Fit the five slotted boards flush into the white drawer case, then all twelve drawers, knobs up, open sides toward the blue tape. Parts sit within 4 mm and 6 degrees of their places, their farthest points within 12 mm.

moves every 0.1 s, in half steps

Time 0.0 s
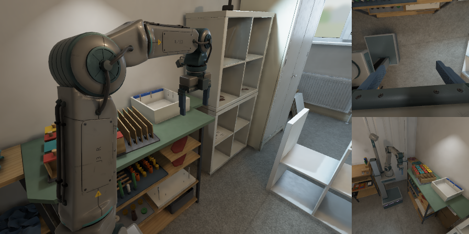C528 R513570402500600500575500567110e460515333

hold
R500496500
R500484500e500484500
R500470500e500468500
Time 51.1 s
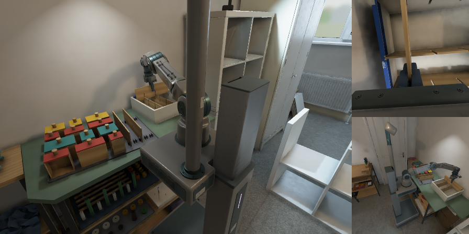C528 R451620590510599509564500424004e473548503

R498536497
R498530497
R498524497
R499516498
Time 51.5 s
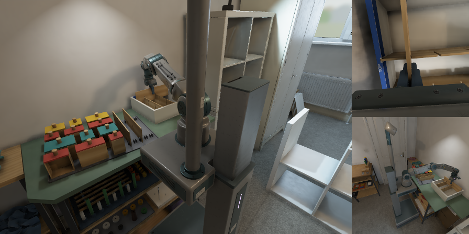C528 R451625590510599509564500424004e472550503

hold
R500504500
hold
R500504500
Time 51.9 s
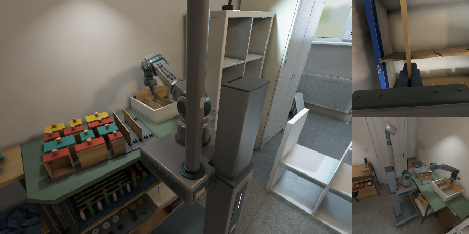C528 R451626590510599509564500423004e472551504

R500506500
R499508498500500500500
R499510498
R499510498
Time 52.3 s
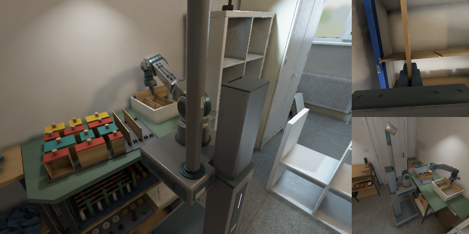C528 R451626590511599510564500423004e472551503

hold
R499508498498500501500
R499506498
hold
R498500497
R496496495500500500500
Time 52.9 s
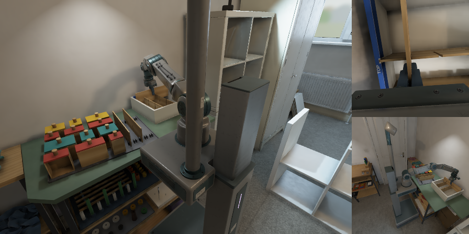C528 R451627590511599510564500423004e472550503

hold
R495496496
R496498498
R498502497
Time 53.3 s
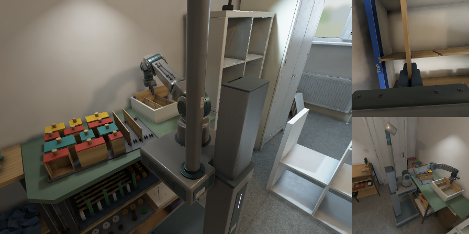C528 R450626590512599510564500423004e471550503

R499504498500500503500
R499508498498500504500
hold
R500504500
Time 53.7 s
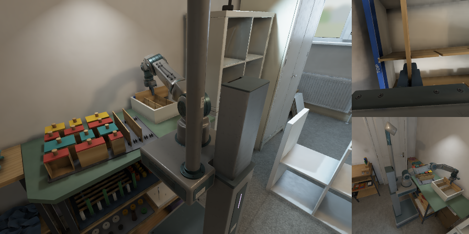C528 R450627590510599509564501423004e472550503

hold
hold
R500506500498500501500
R500510500
R500510500
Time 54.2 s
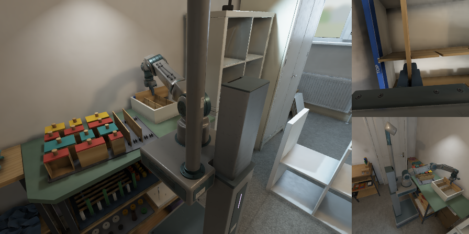C528 R450628590509599509564501423004e472551503

R501508502
R501510502
R500514500502500499500
hold
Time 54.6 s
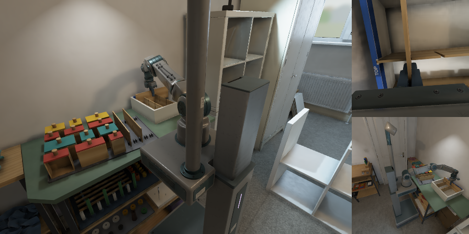C528 R450630590510599509564501423004e472552503

R500504500
hold
hold
R500514500
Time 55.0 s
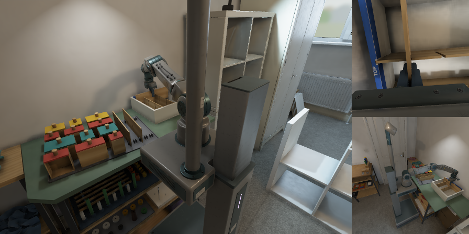C528 R450630590510599510564501423004e472552503

R500528500
R500538500
R500538500
R503534500
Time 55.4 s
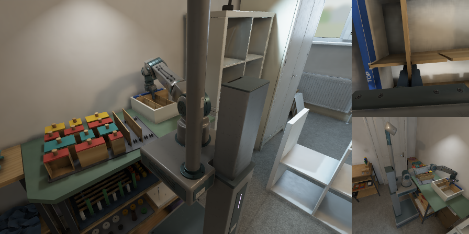C528 R450637590510599510564501423004e471555504

R500528500
hold
R500508500
hold
hold
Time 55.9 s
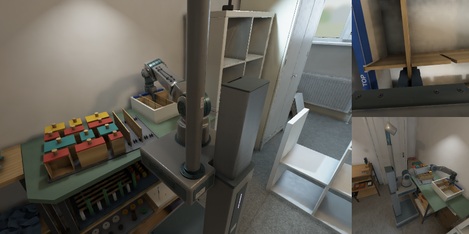C528 R450639590510599510564501423004e471557504

R500504500498500501515
hold
hold
R500498500500500500500
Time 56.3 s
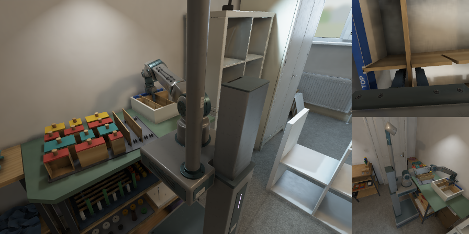C528 R450640590510599509564501423019e471557505

hold
hold
hold
hold
R500482500
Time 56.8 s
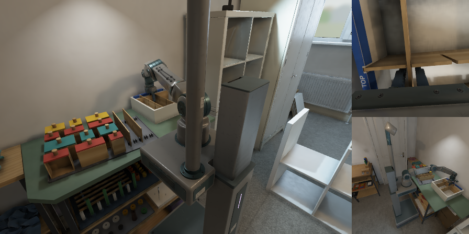C528 R450640590510599509564500423019e471557505

R500462500
R500436500
R499420496
R495420479
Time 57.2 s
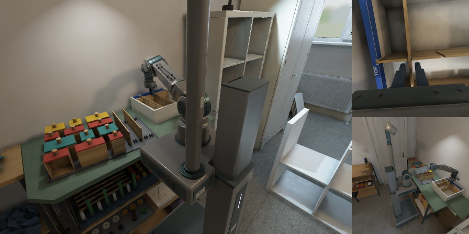C528 R450628590510599509564501423019e472550503

R491434457500498500500
R481452427498488501500
R477468405498476501500
R475484399497462502500
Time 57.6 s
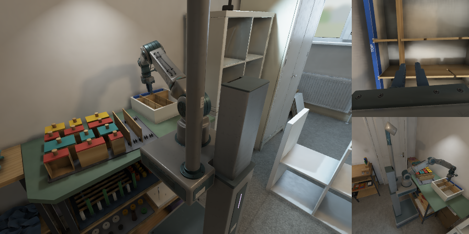C528 R447617575508599510571501430019e469529491

R476496403497452502500
R477502408494448502500
R475502409493448500500e519444461
R475500409493448500500
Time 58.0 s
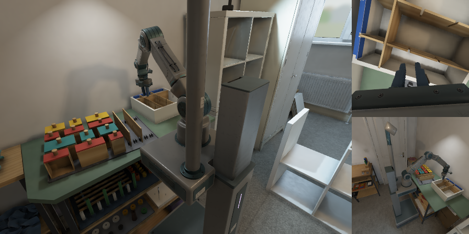C528 R441616555503600509592501461019e471514481

R476500411494446502500
R476502411494446502500
R476500411493448500500
R476500411494448499500
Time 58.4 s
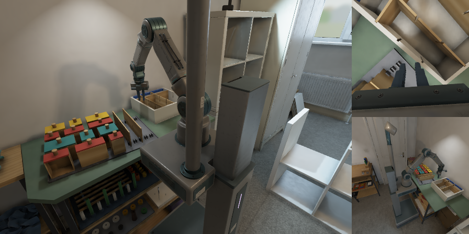C528 R437616538499600507600501496019e475505473

R475500409494446499500
R477500408493446498500
R477500408493448498500
R475502402494454499500
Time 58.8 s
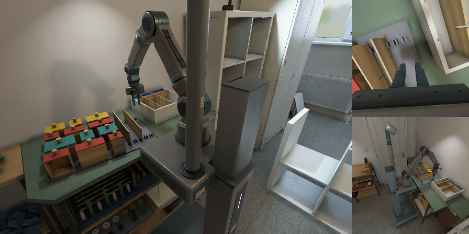C528 R431616516499600502592500540019e477500466

R474502397496464498500
R478510409497480500500
R482518429498492501500
R488524457
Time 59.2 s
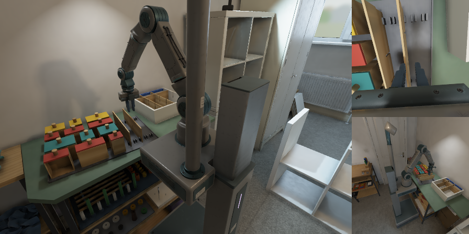C528 R427618498499600501583501555019e476497460

R493520478
R498512491
hold
hold
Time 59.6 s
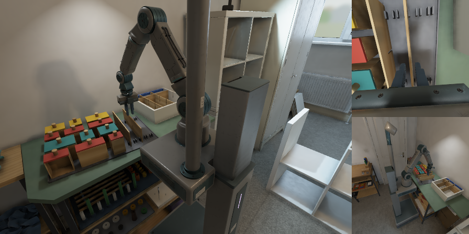C528 R426621493499600500583501556019e475497459

hold
R498514501
R498528501
R498542501
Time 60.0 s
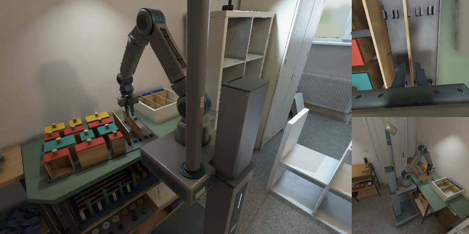C528 R426624493499600500583501555019e473499460

R500552500
R502556499
R502552499
R501538502
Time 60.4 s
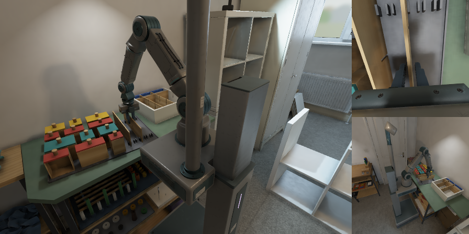C528 R426635493499600500583501555019e468505465

R501524502
R501512502
hold
hold
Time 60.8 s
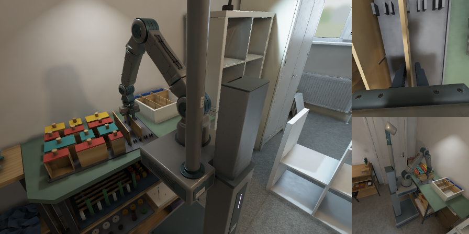C528 R426639493498600500583501555019e466507466

R500500500500500500480
hold
hold
hold
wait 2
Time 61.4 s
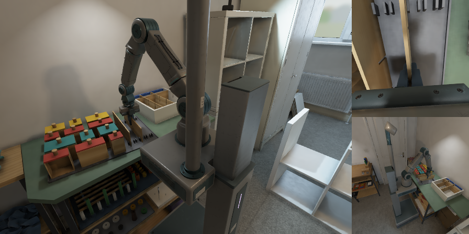C528 R426639493498600500583501555004e466507466

R500484500
R500468500
R500454500
R501446502
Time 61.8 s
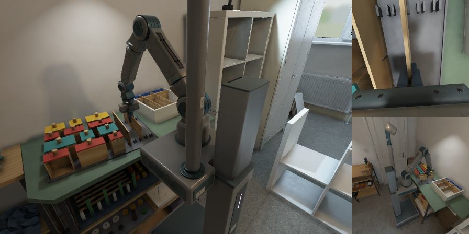C528 R426634493498600500583501555004e469503464

R507432520
R518422541499498498500
R530426567499484498500
R536440586499468498500
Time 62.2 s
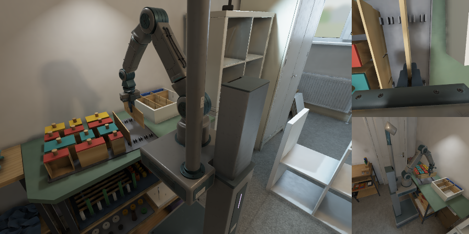C528 R430618502499600500580501559004e478498462

R538458589500456500500
R535474581500446500500
R533484575499442498500
R532488574499440498500
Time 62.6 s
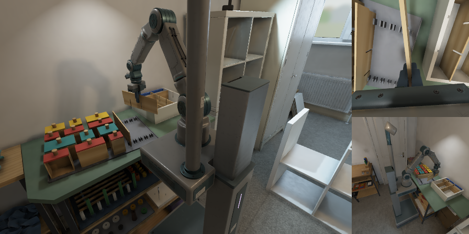C528 R437611520500600499553501585004e485499471

R532492574500440500500
R532494574502440499500
R531496572502440499500
R531494572502440499500
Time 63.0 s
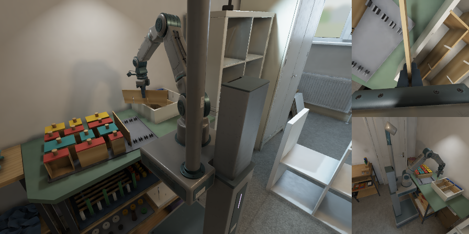C528 R443609536501600500511500599004e490504480

R532490574500440500500
R532488574500440500500
R530486575500440500500
R530486575502442499500
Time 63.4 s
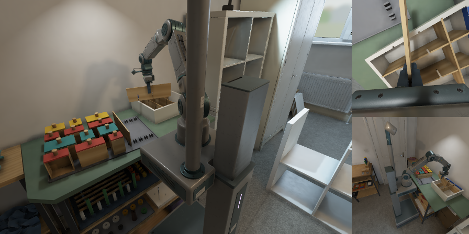C528 R450607552501600500466500594004e496510489

R534486580502446499500
R536490586500452500500
R534500584501468502500
R532512574503484500500
